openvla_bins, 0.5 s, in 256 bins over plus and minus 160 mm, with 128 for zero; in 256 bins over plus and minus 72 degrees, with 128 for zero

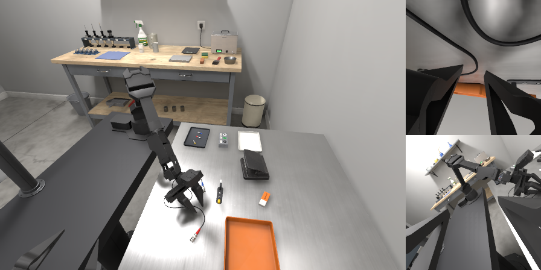R -246 210 368, 9 -56 83, 91 38 16, 66. L -16 253 661, 53 85 7, 70 -48 52, 30. Camera 1478, -1 -78 -63

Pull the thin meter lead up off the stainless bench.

128 128 128 128 128 128 255 128 129 127 127 129 128 116
